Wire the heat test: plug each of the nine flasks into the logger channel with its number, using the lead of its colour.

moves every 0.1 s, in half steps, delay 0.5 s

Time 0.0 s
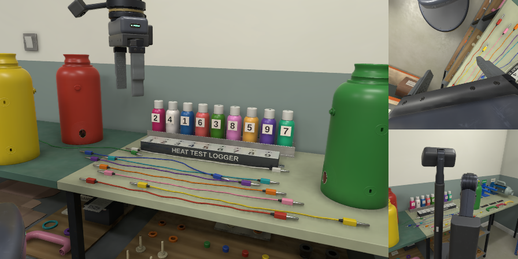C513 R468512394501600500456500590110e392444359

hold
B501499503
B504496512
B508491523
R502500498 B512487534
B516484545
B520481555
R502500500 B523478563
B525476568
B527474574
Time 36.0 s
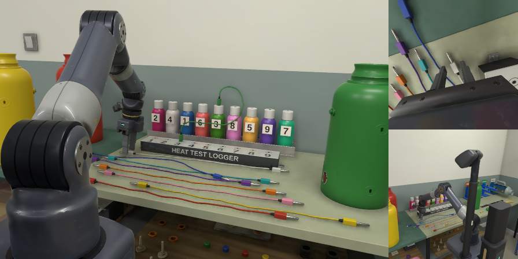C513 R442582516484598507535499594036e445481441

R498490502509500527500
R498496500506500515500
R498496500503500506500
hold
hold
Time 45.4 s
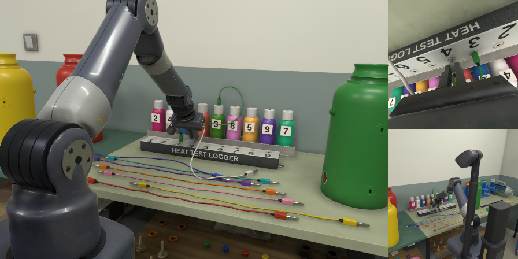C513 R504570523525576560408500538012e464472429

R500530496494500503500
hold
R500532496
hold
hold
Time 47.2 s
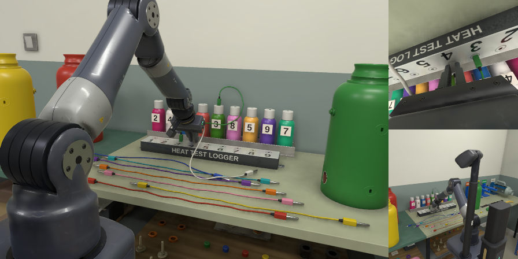C513 R504572523525576560407500538012e465473429

R491468463497492490500
R496466454491480479500
R503472457488470469500
R512480464485466462500
R520484465481464458500
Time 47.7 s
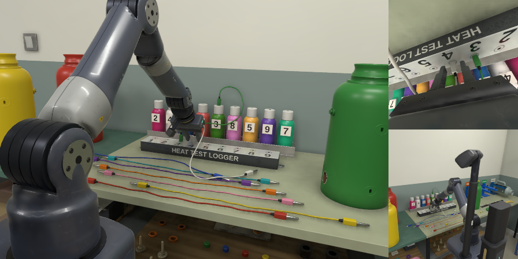C513 R503571521525576560407500538036e464472429

R524488465479462458500
R528490464479462460500
R530490464479464460500
R532492464479464460500
R536494463477464461500
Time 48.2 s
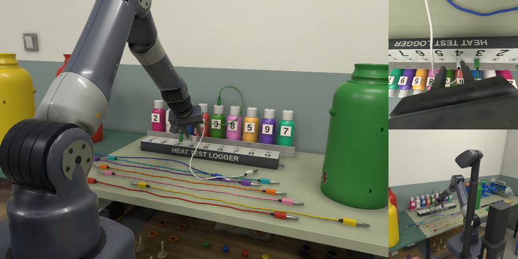C513 R504564511531575558405528514036e461464420

R539494461475464461500
R540494463475464461500
R542498463473464461500
R544502462473464463500
R544504462471464463500
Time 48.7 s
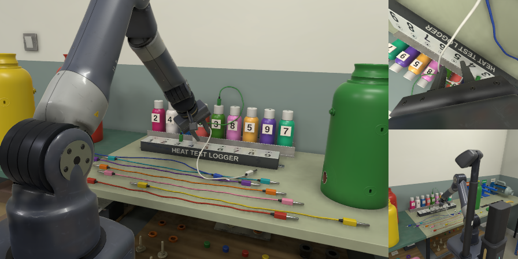C513 R512562502539574555424560474036e462461415

R544504462471464463500
R544506464469466466500
R544508464469466466500
R542510468468464468500
R540512469468462468500
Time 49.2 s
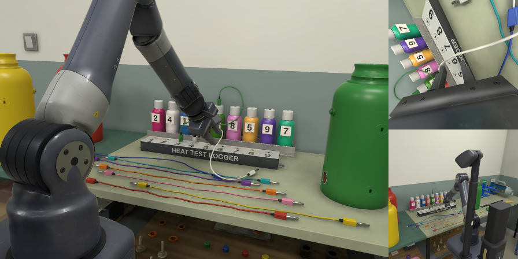C513 R523562492547571552464569437036e465460412

R539514471468462468500
R535518471468464470500
R533520474468464472500
R528520478469464476500
R524518481471468477500
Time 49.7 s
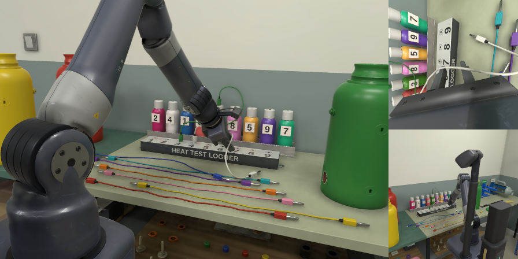C513 R534564483553570548511551415036e470460410

R522520481475474481500
R522524481480482488500
R518528482487488494500
R512524484492496497500
R507514489496500500500
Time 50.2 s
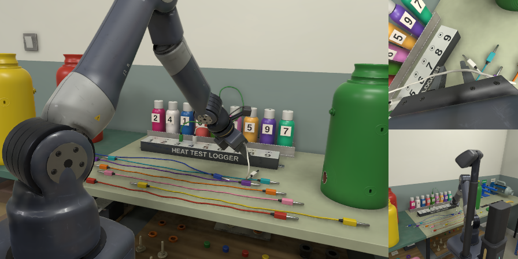C513 R543570476555570546550516415036e476463410

R503506496
hold
hold
hold
hold
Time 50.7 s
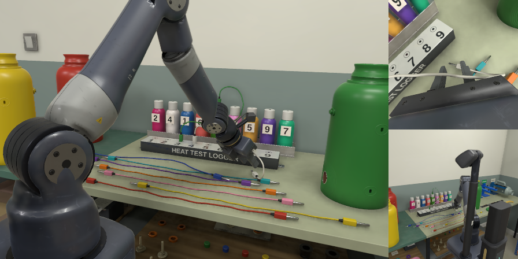C513 R548577471555572543561500421036e481467411

hold
hold
R498498500
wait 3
R494498497498494502500
R487494494497484504500
R478488489495470509500
R472482485492458513500
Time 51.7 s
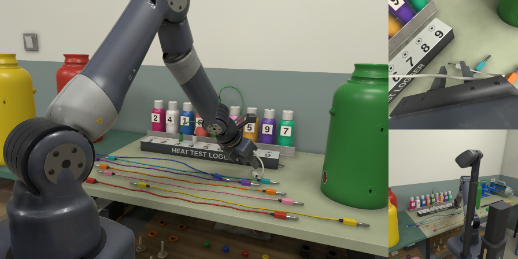C513 R548577472555572542561500421036e481467412

R468474484486448514500
R468468486483444512500
R472464489481442510500
R477462493481446508500
R483466496480454504500
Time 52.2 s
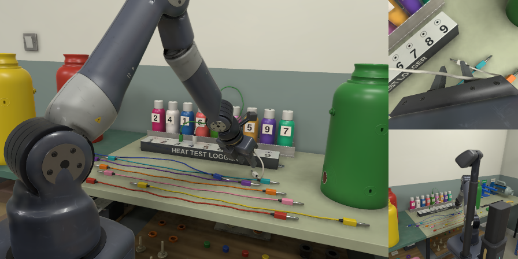C513 R545575470544575548573501432036e481465408

R488470498484464502500
R492480499490476501500
R496486500494484501500
R498494500496492500500
hold
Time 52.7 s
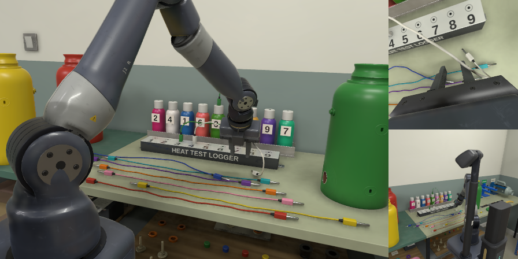C513 R537566467512587548597501476036e481461400

hold
hold
R501488496
R503476494502500500500
R511462489506502499500
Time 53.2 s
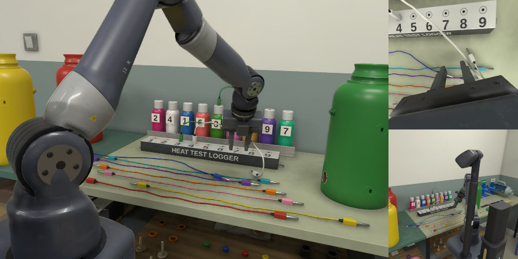C513 R536563467503591542600500493036e481461400

R520456483508502499500
R534458482508502499500
R544468484508502499500
R549488488508502499500
R549504490508502499500
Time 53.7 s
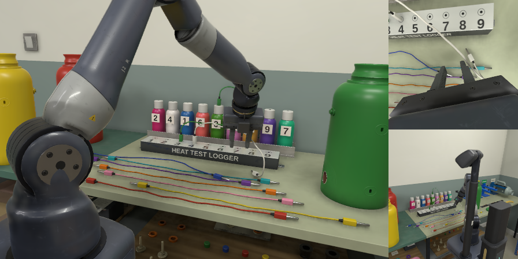C513 R537559466503590543600500493036e480460399

R542514495506502499500
R532518500506502499500
R522516501
R512514500
hold
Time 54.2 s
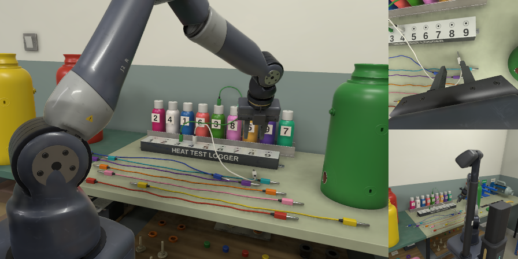C513 R547552462505587550600500491036e482459395

hold
hold
hold
R498504502506504499500
R497512506512508500500
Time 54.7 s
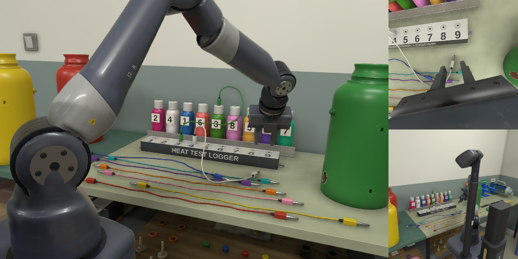C513 R554556462506585552599500489036e488463396

R493524511518514502500
R492534517524520501500
R490544517524528497500
R492548515520534496500
R493550511511536495500
R497546506503534496500
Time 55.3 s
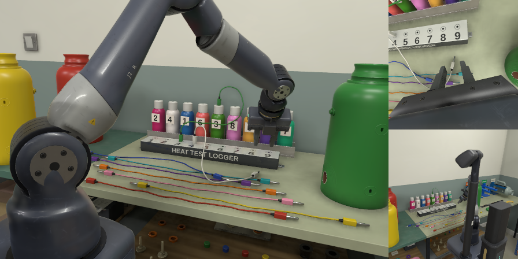C513 R554558463507583556599500487036e488464396

R499536504500528496500
R498528500498520498500
R498520498496514499500
R498510500498508498500
R498504500500504500500
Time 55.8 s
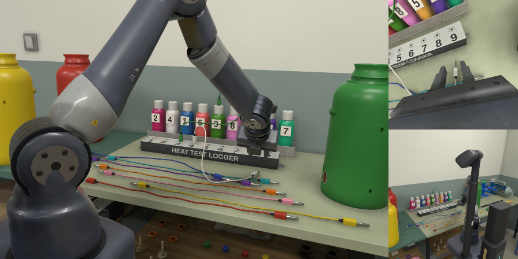C513 R552570468526571566592502461036e489466400

R500500498
R500498498500500500500
hold
R500498500
hold
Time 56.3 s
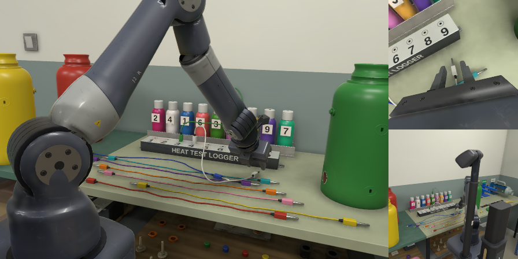C513 R552577468538571559584500446036e489468404

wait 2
R496508500500500500487
R492520503500502500500
R494526503
R498526500
R500520498
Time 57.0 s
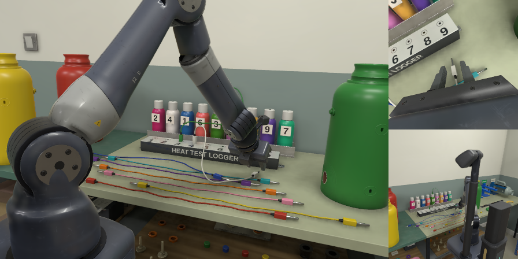C513 R552577468538571558584500445036e489468405

R498512498
hold
hold
hold
R500500500500500500477
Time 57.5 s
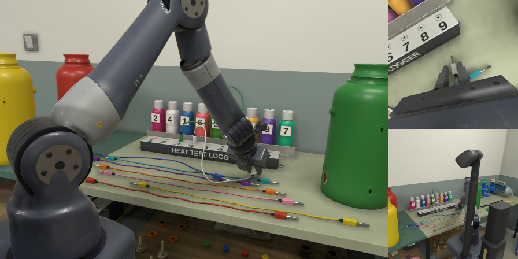C513 R551582469539571558583500445023e491471407

hold
hold
R500498498
hold
hold
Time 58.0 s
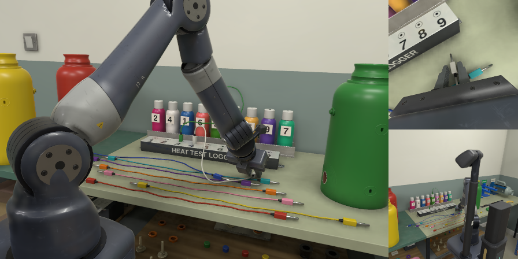C513 R551584469539571558583500445022e491472408

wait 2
R498490498
R498478500
R491452507504500498500
R482430516507502495500
R469412526514508498500
R460406535519516506500
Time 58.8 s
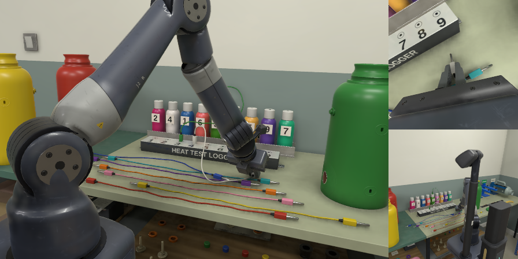C513 R551584469539572558583500445012e491471407

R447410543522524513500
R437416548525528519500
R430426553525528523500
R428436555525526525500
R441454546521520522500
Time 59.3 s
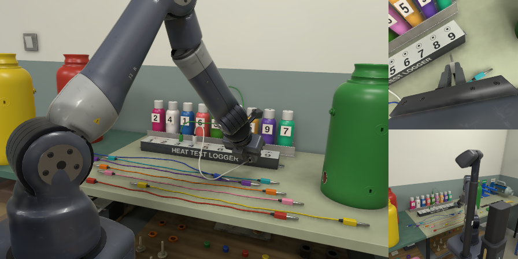C513 R547570472542567561582502442012e483464404

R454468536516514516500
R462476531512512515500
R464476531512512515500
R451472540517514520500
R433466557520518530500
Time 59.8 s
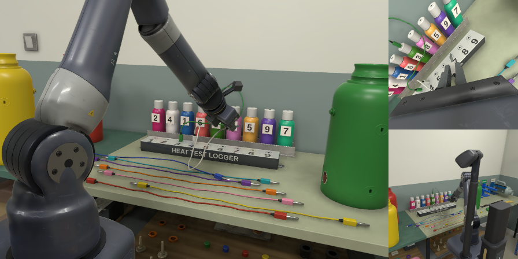C513 R530548486546561565563529428013e466454401

R422466566523522535500
R420468570523524539500
R426474572523526539500
R428478571521526542500
R434482571519528542500
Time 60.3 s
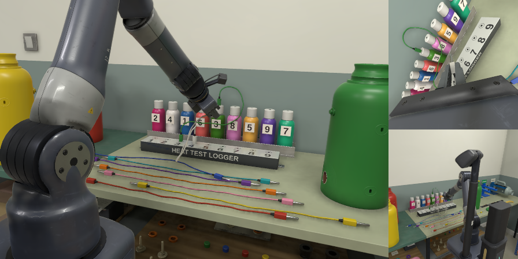C513 R518541496545559567546549426012e459453401

R440484568520530544500
R448488565520530544500
R452488564518530546500
R459490562516530544500
R467492559516532544500
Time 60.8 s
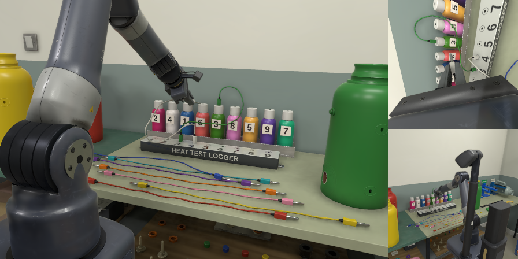C513 R498533515539560570507574433012e452454407

R473494556516532544500
R478496553514532545500
R484498548512534547500
R488498546512534545500
R493496543512532545500
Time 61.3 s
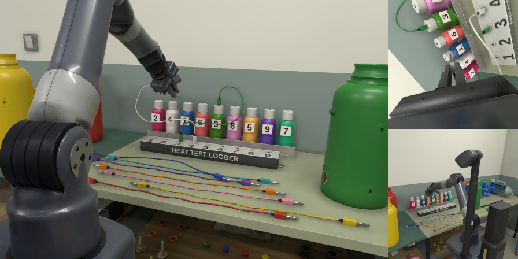C513 R484530534533564569457576451012e449459417

R497498543512532545500
R501498538512532545500
R502498536510532545500
R506496533509528539500
R508498531508522533500
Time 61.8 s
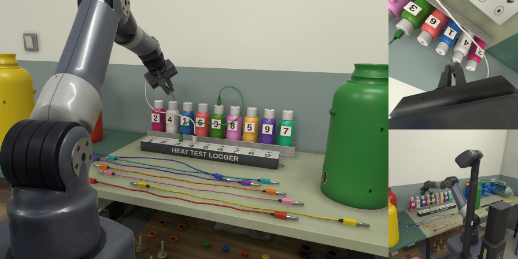C513 R478529549527568568417552480012e449468428

R510500529507516525500
R511500527508512515500
R509500521507506507500
R504498516
R503498508502500500500
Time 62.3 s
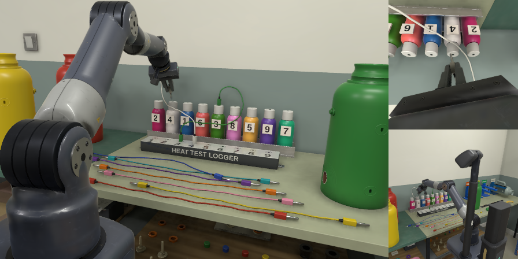C513 R478529560518571568402514510012e452478438

hold
hold
hold
hold
hold
